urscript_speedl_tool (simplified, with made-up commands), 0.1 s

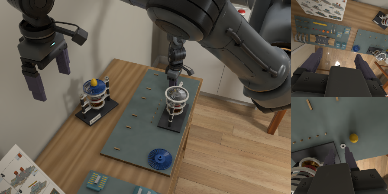R 172 935 1100, 0 100 -1, 41 1 91, 30. L -210 417 499, 0 100 0, 32 0 95, 94. Base. Camera 1042, 2 68 73, 100 -3 0

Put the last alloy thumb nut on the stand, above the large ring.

right: speedl(in_tool([-0.042, 0.035, 0.055, 0.03, 0.03, 0.10]), a=5)
right: rq_move(172)
left: speedl(in_tool([0.000, 0.000, 0.000, 0.00, 0.00, 0.00]), a=5)
left: rq_move(0)
set_base([0.000, 0.000, 0.00])
